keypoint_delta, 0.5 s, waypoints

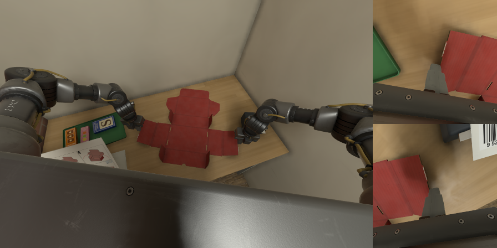R 302 737 304, -3 100 0, 99 3 -14, 0. L -283 737 387, 3 100 0, 99 -3 -14, 0. Base. Head 8 60. Camera 1565, 0 87 49, 100 0 0

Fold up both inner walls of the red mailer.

R483466506431481509437495507 L527466495565482490567494490 B500500500
